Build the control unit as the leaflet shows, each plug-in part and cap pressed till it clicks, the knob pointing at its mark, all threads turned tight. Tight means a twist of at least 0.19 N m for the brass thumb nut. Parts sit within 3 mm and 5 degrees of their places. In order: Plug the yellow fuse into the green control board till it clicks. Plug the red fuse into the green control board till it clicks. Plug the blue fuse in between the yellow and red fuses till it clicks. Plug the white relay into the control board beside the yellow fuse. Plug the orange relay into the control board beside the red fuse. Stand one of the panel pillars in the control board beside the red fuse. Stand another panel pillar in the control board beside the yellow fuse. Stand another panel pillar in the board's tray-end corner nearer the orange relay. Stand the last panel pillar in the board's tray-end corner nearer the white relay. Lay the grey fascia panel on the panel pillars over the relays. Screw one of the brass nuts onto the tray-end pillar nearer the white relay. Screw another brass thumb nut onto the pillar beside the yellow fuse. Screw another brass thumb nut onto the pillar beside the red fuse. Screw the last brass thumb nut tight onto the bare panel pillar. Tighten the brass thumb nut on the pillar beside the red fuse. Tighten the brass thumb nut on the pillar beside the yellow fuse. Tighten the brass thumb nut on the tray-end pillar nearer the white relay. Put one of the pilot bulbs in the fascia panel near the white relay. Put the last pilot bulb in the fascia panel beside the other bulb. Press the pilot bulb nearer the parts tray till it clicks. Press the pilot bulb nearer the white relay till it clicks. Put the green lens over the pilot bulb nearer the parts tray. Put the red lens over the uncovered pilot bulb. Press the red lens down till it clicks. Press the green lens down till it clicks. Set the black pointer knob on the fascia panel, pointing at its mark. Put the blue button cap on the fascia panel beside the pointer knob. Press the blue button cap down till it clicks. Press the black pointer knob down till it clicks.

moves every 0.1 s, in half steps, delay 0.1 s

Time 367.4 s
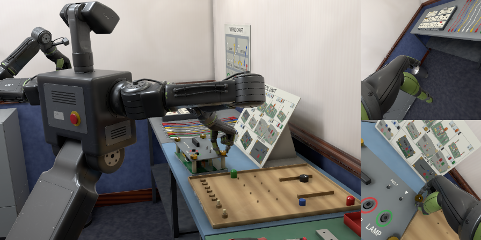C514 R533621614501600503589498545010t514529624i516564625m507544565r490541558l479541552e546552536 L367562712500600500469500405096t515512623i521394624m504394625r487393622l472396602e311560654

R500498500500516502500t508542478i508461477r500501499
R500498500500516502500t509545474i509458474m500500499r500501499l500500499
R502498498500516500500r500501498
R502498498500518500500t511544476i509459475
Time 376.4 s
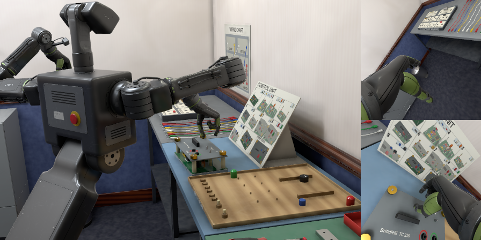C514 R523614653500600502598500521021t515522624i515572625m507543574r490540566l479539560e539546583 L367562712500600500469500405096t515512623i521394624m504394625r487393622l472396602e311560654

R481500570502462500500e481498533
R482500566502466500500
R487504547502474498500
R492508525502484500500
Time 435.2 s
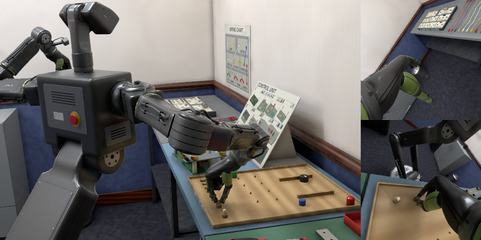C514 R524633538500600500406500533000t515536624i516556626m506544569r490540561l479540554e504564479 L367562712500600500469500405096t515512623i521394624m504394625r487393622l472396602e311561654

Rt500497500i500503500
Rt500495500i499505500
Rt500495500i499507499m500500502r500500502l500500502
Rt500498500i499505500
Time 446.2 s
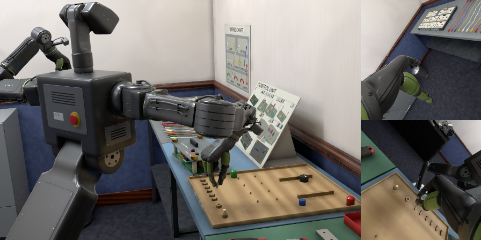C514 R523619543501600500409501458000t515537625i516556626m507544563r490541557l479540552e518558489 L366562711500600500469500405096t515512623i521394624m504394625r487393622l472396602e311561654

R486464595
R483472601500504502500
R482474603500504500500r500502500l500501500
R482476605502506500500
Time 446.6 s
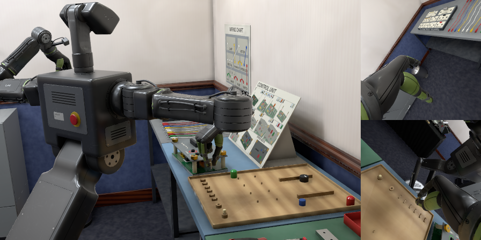C514 R519611563500600500408500460000t515537625i516556626m507545562r490542556l478541551e531559502 L367562712500600500469500405096t515512623i521394624m504394625r487393622l472396602e311561654

R482478603e549490592 Le500500502
R482482603502504500500
R482486605502504500500
R480492604502506500500
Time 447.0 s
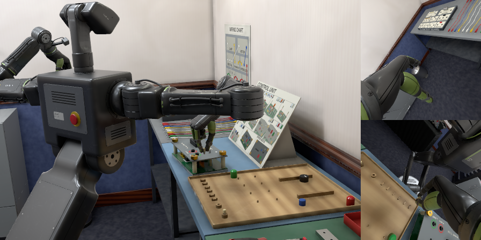C514 R515607585500600500407500463000t515537625i516556626m507545562r490543556l478542551e542557522 L367562712500600500469500405096t515512623i521394624m504394625r487393622l472396602e311561654

R482494603
R482496603502504500500e513494601
R480498602502504500500e505492600
R481502600502504500500e497492599
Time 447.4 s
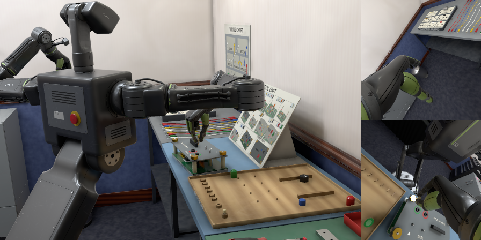C514 R510606608500600501406500466000t515537625i516556626m507545562r490543556l478542551e547556545 L367562712500600500469500405096t515512623i521394624m504394625r487393622l472396602e311561654

R484508595502504500500 Le502502502
R487522571502504500500e492512566
R491538543e494522542
R498542516
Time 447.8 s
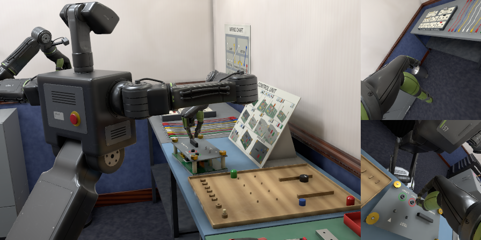C514 R506609627499600501405499469000t515537625i516556626m507545562r490543556l478542551e546556564 L366562712500600500469500405096t515512623i521394624m504394625r487393622l472396602e311561654

R501528504
R500516498
R501506496502500498500
hold
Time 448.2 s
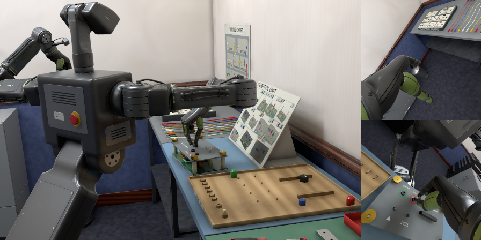C514 R506615628499600501405500469000t515537625i516556626m507545562r490543556l478542551e545560567 L367562712500600500469500405096t515512623i521394624m504394625r487393622l472396602e311561654

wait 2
R500498498
R501496496
R499496496
hold
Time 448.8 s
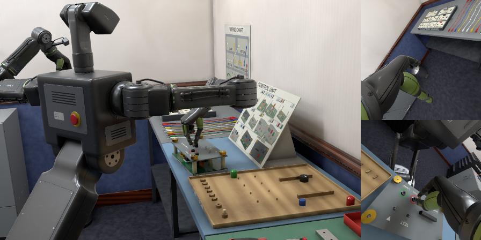C514 R506615628500600502405501469000t515537625i516556626m507545562r490543556l478542551e545559567 L367562712500600500469500405096t515512623i521394624m504394625r487393622l472396602e311561654

hold
hold
R500502498496500499500
R500504498494500499500
R500506498492500499500
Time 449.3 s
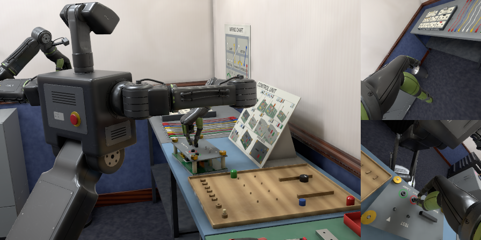C514 R506615628500600500405500469000t515537625i516556626m507545562r490543556l478542551e545559567 L367562712500600500469500405096t515512623i521394624m504394625r487393622l472396602e311561654

R500506498492500499500
R500506498
R500508498
R500512498
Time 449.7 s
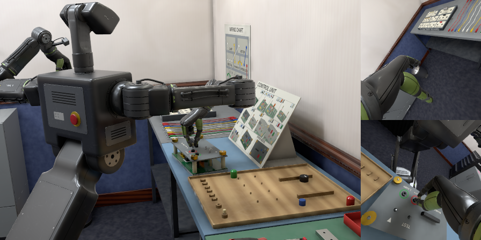C514 R506617628501600496405499469000t515537625i516556626m507545562r490543556l478542551e545560569 L367562712500600500469500405096t515512623i521394624m504394625r487393622l472396602e311561654

R500512498
R500508498
hold
hold
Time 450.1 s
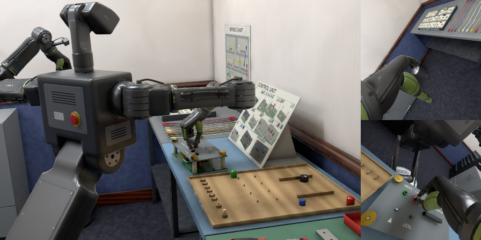C514 R506619628501600496405499469000t515537625i516556626m507545562r490543556l478542551e545561569 L367562712500600500469500405096t515512623i521394624m504394625r487393622l472396602e311561654

hold
R502500498
R502502498t501507498i501492497
Rt500502499i500497499
Rt500499500i500501500
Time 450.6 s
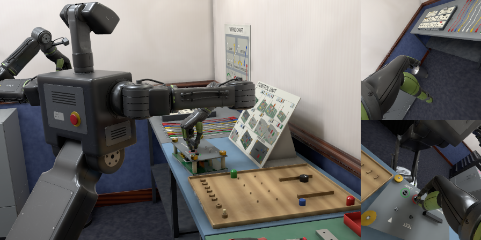C514 R506619628501600496405500469000t515537625i516556626m507545562r490543556l478542551e545561570 L367562712500600500469500405096t515512623i521394624m504394625r487393622l472396602e311561654

Rt500497500i500503500
Rt500495500i499505500
Rt500493499i499508499m500499505r500498503l501498502
Rt500496500i499505500m500499504r500499503l500499503
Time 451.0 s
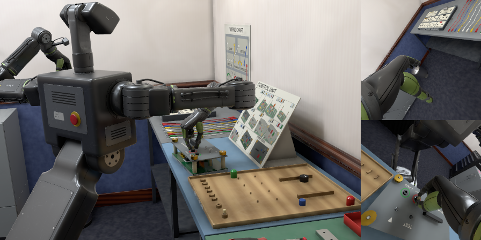C514 R506619628501600496405500469005t515533625i516560626m507545562r490543556l478542551e545562569 L367562712500600500469500405096t515512623i521394624m504394625r487393622l472396602e311561654

Rm500499508r500498506l501498506
R500496498m499500505r500499503l500500504
R500486498r500500502l500500502
R501472496t500501500m500500502r500500502l500500502
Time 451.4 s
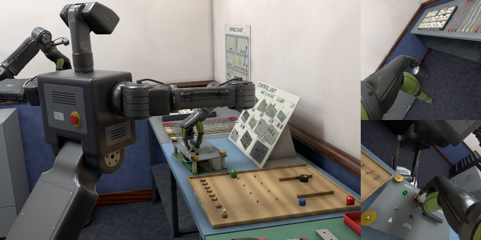C514 R506619628501600496405500469010t515529625i515564626m506544570r490541562l478540556e545562569 L367562712500600500469500405096t515512623i521394624m504394625r487393622l472396602e311561654

R502454486m500500502
R506444471t500499500i500500499m500500502r500500502e506470471
R513456439500498500500m500500502r500500502l501500501e511474441
R519480412m500500502l501500501e513492415
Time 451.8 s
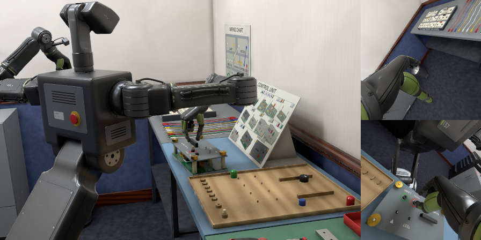C514 R507609624501600497405500469009t515530625i515564625m506544572r490541564l478540558e546557566 L367562712500600500469500405096t515512623i521394624m504394625r487393622l472396602e311561654

R524494396500496502500i500501500e509500400 Le498496498
R524496394r500499501l500499501
R522500394500496500500
R522500396500496500500r500499501
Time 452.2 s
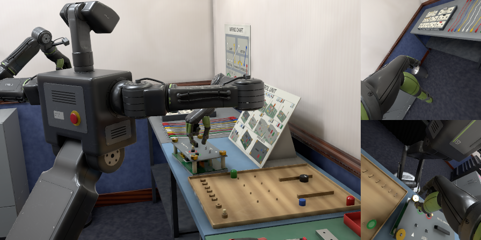C514 R512608602501600497406500467010t514529625i515565625m506544574r490541565l479539559e547556546 L367562712500600500469500405096t515512623i521394624m504394625r487393622l472396602e311560653

R524502398500496502500
R524502398500496502500
R524506396
R524508396500496500500
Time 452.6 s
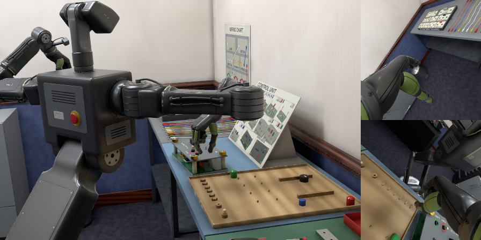C514 R517609580501600498407500464010t514529625i515565625m506544574r490540566l478539560e542558523 L367562712500600500469500405096t515512623i521394624m504394625r487393622l472396602e311560653

R524510398
R524512398500496502500e442506412
R524514398500496502500e438508418
R523516400500496500500e432510425 Le502504502
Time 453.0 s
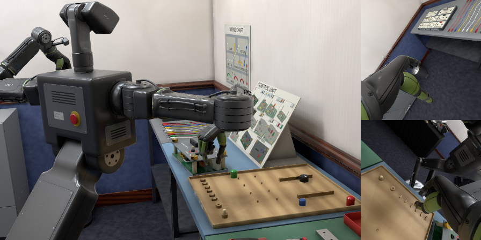C514 R522612557500600499408500462010t514529625i515565625m506544574r490540566l478539560e531558502 L367562712500600500469500405096t515512623i521394624m504394625r487393622l472396602e311560654

R523518402500496500500e433500433
R523518402e431480445
R523520400500498500500e438460454
R523520404500496500500e447450466 Le500502502
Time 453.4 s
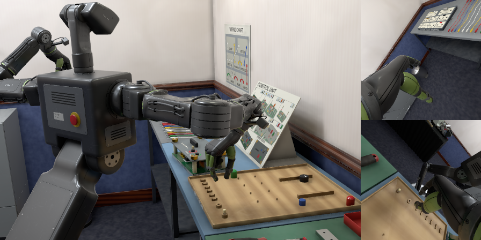C514 R527616535500600500409500460010t514529625i515565625m506544574r490540566l478539560e516558487 L367562712500600500469500405096t515512623i521394624m504394625r487393622l472396602e311561654

R520530422e466454483
R515542444
R508540471
R503530490
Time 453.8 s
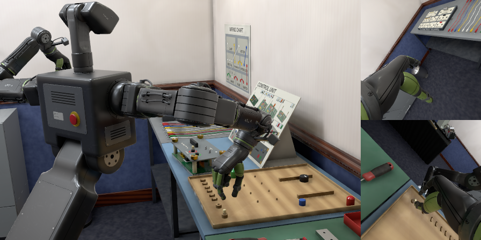C514 R530623520500600500409500458010t514529625i515565625m506544574r490540566l478539560e508549482 L366562712500600500469500405096t515512623i521394624m504394625r487393622l472396602e311561654

R502516500
hold
hold
hold
hold
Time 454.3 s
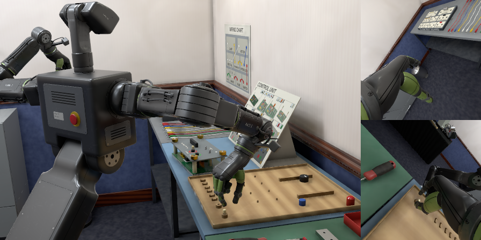C514 R530626519500600500409500458010t514529625i515565625m506544574r490540566l478539560e508549482 L366562712500600500469500405096t515512623i521394624m504394625r487393622l472396602e311561654

hold
R503500505
hold
hold
hold
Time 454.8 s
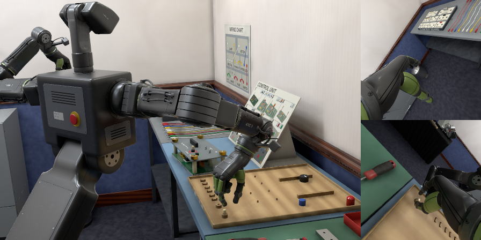C514 R531627520500600500409500458010t514529625i515565625m506544574r490540566l478539560e509549482 L367562712500600500469500405096t515512623i521394624m504394625r487393622l472396602e311561654

R495500507
R488502512
R484510514500498502500
R484518514
R491524509
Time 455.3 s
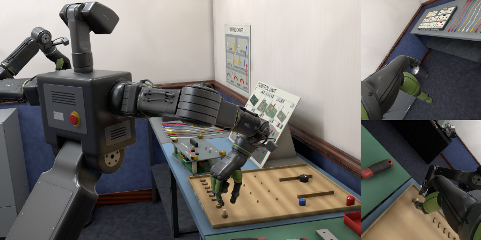C514 R528628521500600500410500457010t514529625i515565625m506544574r490540566l478539560e509549483 L366562712500600500469500405096t515512623i521394624m504394625r487393622l472396602e311561654

R497526504
R500522500
R502516500
R502510500
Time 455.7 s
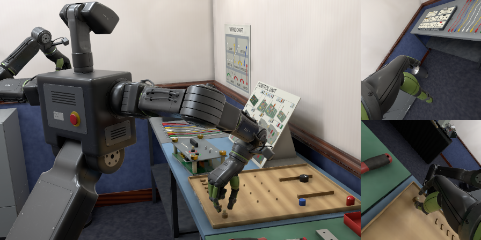C514 R527633522500600500410500457010t514529625i515565625m506544574r490540566l478539560e512550484 L367562712500600500469500405096t515512623i521394624m504394625r487393622l472396602e311561654

hold
hold
Rt500506500i500496500
R502498502
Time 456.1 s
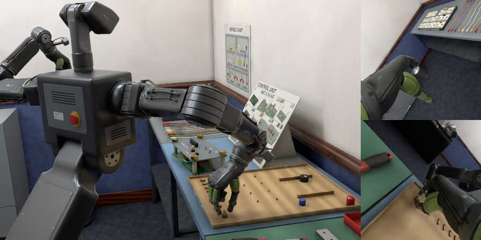C514 R527634522500600500410500457010t514529625i515565625m506544574r490540566l478539560e512550485 L367562712500600500469500405096t515512623i521394624m504394625r487393622l472396602e311561654

Ri500496500
Rt500505500i500496500
Rt500505500i500496500
Rt500505500i500496500
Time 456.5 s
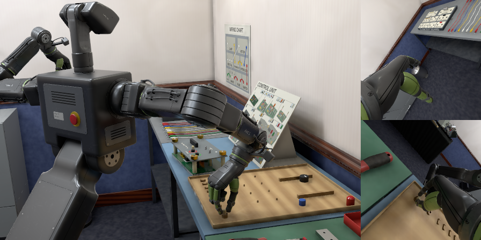C514 R527634522500600500410500457001t515536625i516560625m506544574r490540566l478539560e512550485 L367562712500600500469500405096t515512623i521394624m504394625r487393622l472396602e311561654

Rt500501500i500498500
Rt501505498i501496498m500500499r500500499
Rt501509496i501492497m500500497r500500497l501500497
hold
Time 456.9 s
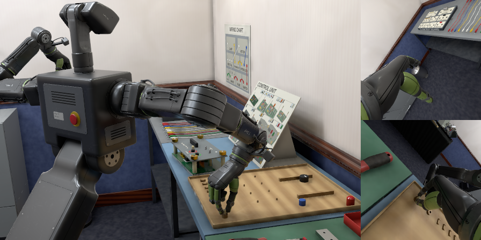C514 R527634522500600500410500457000t515537625i516558625m506544574r490540566l478539560e512550485 L366562712500600500469500405096t515512623i521394624m504394625r487393622l472396602e311561654

Rt501509497i501492498m500500497r500500497
Rt501508498m500500497r500500497l501501497
Rm500500497
Rm500500497r500500497
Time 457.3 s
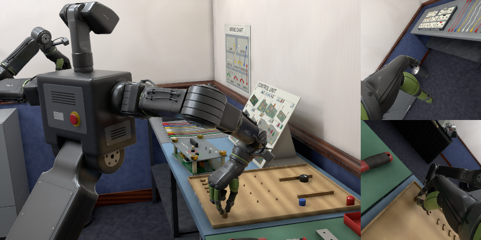C514 R527634522500600500410500457000t515538624i516558625m507544570r490540562l479539556e512550485 L367562712500600500469500405096t515512623i521394624m504394625r487393622l472396602e311561654

Rm500500497r500500497l500500498
R502496502
R502486502m500500497r500501497l500500498
R500470502
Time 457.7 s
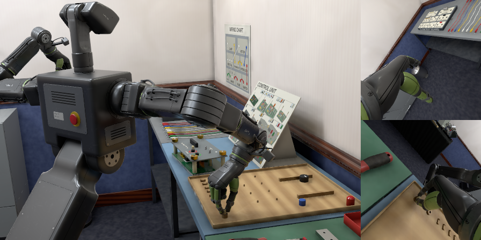C514 R527634522500600500410500457000t515538624i516558625m507544567r490540559l479540553e512550485 L367562712500600500469500405096t515512623i521394624m504394625r487393622l472396602e311561654

R499450506e478500485
R500434516m500501498r499501499l500501499
R496432538500502500500
R490438563e524494516
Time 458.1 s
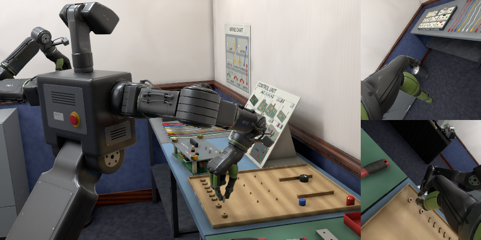C514 R526622525500600500410500457000t515538624i516558625m507545564r490541557l479540552e509550482 L366562711500600500469500405096t515512623i521394624m504394625r487393622l472396602e311561654

R487454587500504500500m500500499r500502499l500501499e548502534
R484470603
R484478609500504500500
R482478606500504500500
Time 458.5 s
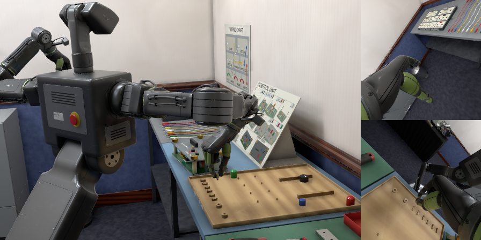C514 R523613544500600500409500459000t515538624i516558625m507545563r490543556l478541551e518551489 L367562712500600500469500405096t515512623i521394624m504394625r487393622l472396602e311561654

R482480606500504500500
R482484608500504500500
R481486610502506500500
R481488610502506500500e556522598
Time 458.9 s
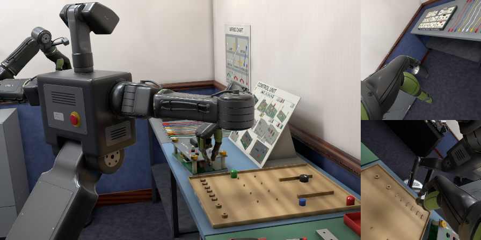C514 R519609567500600500407500462000t515538624i516558625m507545563r490543556l478541551e533559505 L367562712500600500469500405096t515512623i521394624m504394625r487393622l472396602e311561654

R482492608e547518602
R482494606502504498500
R482498606502506500500
R482500608
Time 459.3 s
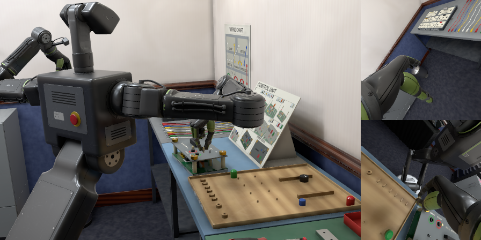C514 R514607591500600500406500466000t515538624i516558625m507545563r490543556l478541551e544563527 L367562712500600500469500405096t515512623i521394624m504394625r487393622l472396602e311561654

R482502606500504500500
R483506601500504498500
R486522577502504498500
R491538549
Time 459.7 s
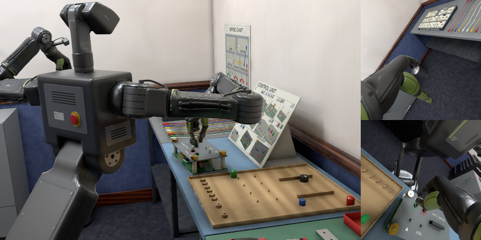C514 R510608613500600500405500469000t515538624i516558625m507545563r490543556l478541551e547567550 L367562712500600500469500405096t515512623i521394624m504394625r487393622l472396602e311561654

R497540520e497512518
R499532504
R502516498
hold
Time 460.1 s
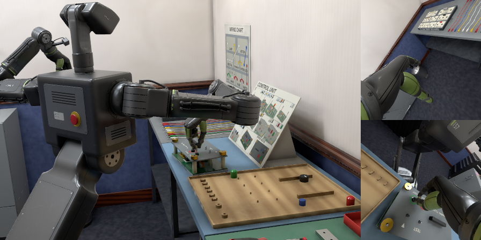C514 R509616618500600500405500469000t515538624i516558625m507545563r490543556l478541551e546570557 L367562712500600500469500405096t515512623i521394624m504394625r487393622l472396602e311561654

hold
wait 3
R501498494
hold
hold
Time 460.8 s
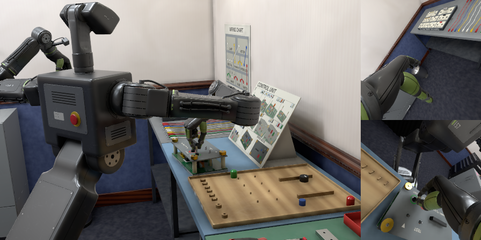C514 R509616618500600501405500469000t515538624i516558625m507545563r490543556l478541551e546570556 L367562712500600500469500405096t515512623i521394624m504394625r487393622l472396602e311561654

R501500496
hold
hold
R502498500498500500500
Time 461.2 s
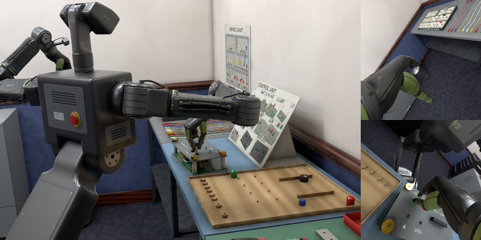C514 R509616617500600501405500469000t515538624i516558625m507545563r490543556l478541551e546570556 L367562712500600500469500405096t515512623i521394624m504394625r487393622l472396602e311561654

R502498500494500501500
R502498500493500503500
R502500498494500501500
R504502499
